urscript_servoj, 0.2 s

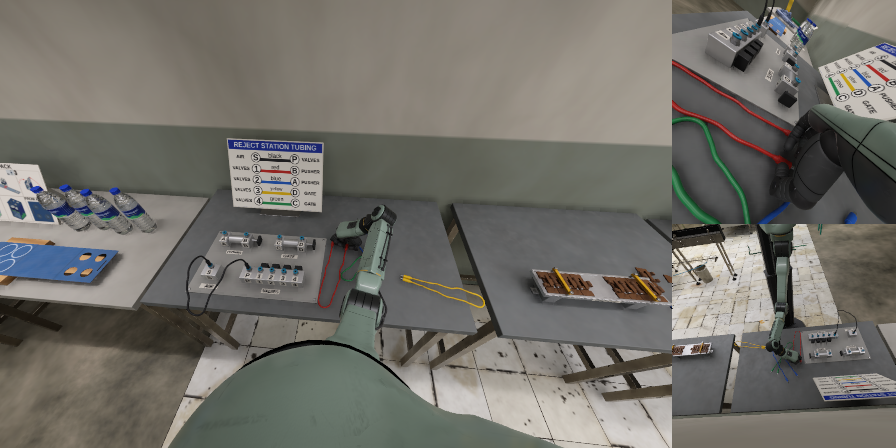R joints 32 34 64 39 -93 -85, 658 -209 6, 6 0 -100, 57 82 3, 11, tips 22 35 129, 23 78 130, 8 52 89, -14 48 79. Torso joints 670. Base. Head -15 48. Camera 106 -20 799, 65 -17 -74, -26 -97 0
servoj([0.5617, 0.5964, 1.1192, 0.6783, -1.6180, -1.4766])
rq_move(230)
set_thumb([0.022, 0.035, 0.129])
set_index([0.023, 0.078, 0.130])
set_middle([0.008, 0.052, 0.089])
set_ring([-0.014, 0.048, 0.079])
set_torso([0.670])
set_base([0.000, 0.000, 0.0000])
set_head([-0.2581, 0.8361])

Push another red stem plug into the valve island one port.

servoj([0.5618, 0.5985, 1.1473, 0.6795, -1.6421, -1.4578])
set_thumb([0.022, 0.034, 0.129])
set_middle([0.008, 0.053, 0.090])
set_base([0.000, 0.000, -0.0005])
